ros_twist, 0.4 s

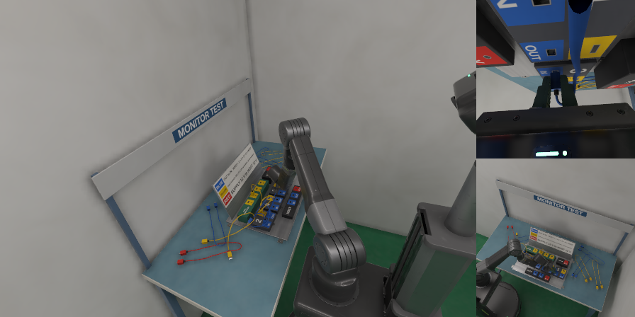R 398 -569 59, -1 -74 -67, 100 0 -2, 15. Base. Camera 67 501 920, 44 -73 -52, -89 -45 -13

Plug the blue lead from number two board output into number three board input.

twist: {linear: {x: -0.001, y: 0.001, z: -0.011}, angular: {x: 0.00, y: 0.00, z: 0.00}}
gripper: {position: 0.000}
cmd_vel: {linear: {x: 0.000, y: 0.000}, angular: {z: 0.000}}
